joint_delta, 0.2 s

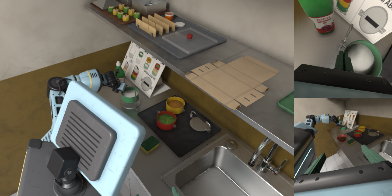R joints 83 35 -21 130 -74 72 -5, 360 -64 319, 2 95 -32, 100 -1 3, 110. L joints 68 110 -61 88 -100 48 46, 355 794 88, 36 45 -82, 79 -61 1, 3. Torso joints 430. Base. Camera 249 -407 1037, 17 74 -65, 98 -22 0

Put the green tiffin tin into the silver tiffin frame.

R500500500500500500500500 L490492475500486467522497 B500500500
